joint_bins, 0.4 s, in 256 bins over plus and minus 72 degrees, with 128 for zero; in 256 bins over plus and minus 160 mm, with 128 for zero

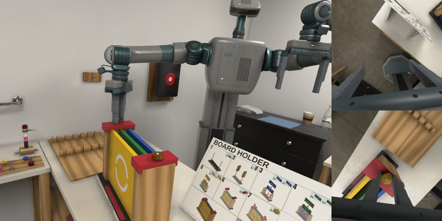R joints 45 80 -47 107 83 -91 134, 480 -546 286, 0 0 -100, -94 33 0, 31. L joints 104 35 -83 116 -73 99 -97, 504 134 496, 0 0 -100, 0 -100 0, 128. Torso joints 887. Base. Camera 1304 -317 551, -97 -4 -24, -6 99 10

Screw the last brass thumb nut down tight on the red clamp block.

128 128 128 128 128 128 128 84 128 128 128 128 128 128 128 255 128 128 128 128
